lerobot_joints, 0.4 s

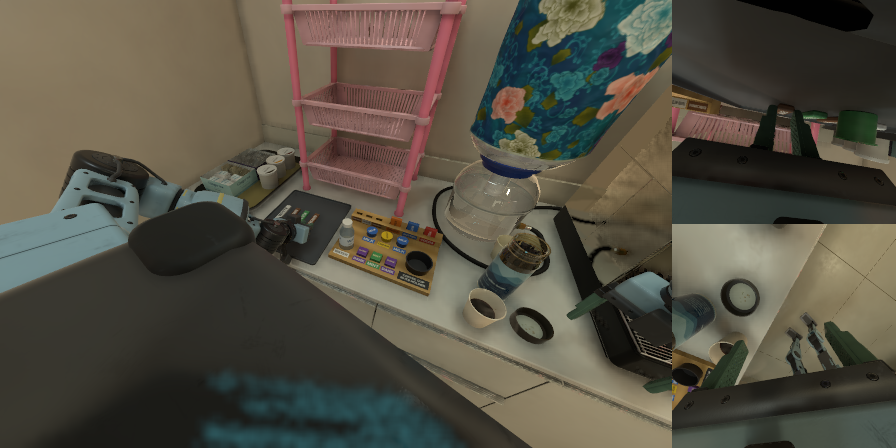R joints 89 43 -77 102 86 -98 92, 450 -216 161, 0 0 -100, -56 -83 0, 100. L joints 86 79 -122 114 -11 -47 -67, 446 477 22, 82 21 -53, -25 97 1, 19. Torso joints 519. Base. Head 39 43. Camera 73 52 549, 57 45 -68, 62 -78 0
{"right_j1.pos": 88.6, "right_j2.pos": 43.2, "right_j3.pos": -77.5, "right_j4.pos": 102.1, "right_j5.pos": 85.7, "right_j6.pos": -97.9, "right_j7.pos": 92.1, "right_grip.pos": 91, "left_j1.pos": 85.9, "left_j2.pos": 79.4, "left_j3.pos": -122.2, "left_j4.pos": 114.0, "left_j5.pos": -11.4, "left_j6.pos": -46.7, "left_j7.pos": -67.2, "left_grip.pos": 18, "t1.pos": 519.4, "forward.pos": 0.0, "left.pos": 0.0, "turn_left.pos": 0.0, "pan.pos": 38.5, "tilt.pos": 43.1}

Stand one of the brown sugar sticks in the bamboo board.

{"right_j1.pos": 88.6, "right_j2.pos": 43.2, "right_j3.pos": -77.5, "right_j4.pos": 102.1, "right_j5.pos": 85.7, "right_j6.pos": -97.9, "right_j7.pos": 92.0, "right_grip.pos": 91, "left_j1.pos": 88.7, "left_j2.pos": 81.5, "left_j3.pos": -120.6, "left_j4.pos": 117.1, "left_j5.pos": -5.3, "left_j6.pos": -48.1, "left_j7.pos": -72.1, "left_grip.pos": 16, "t1.pos": 519.5, "forward.pos": 0.0, "left.pos": 0.0, "turn_left.pos": 0.0, "pan.pos": 38.5, "tilt.pos": 43.1}
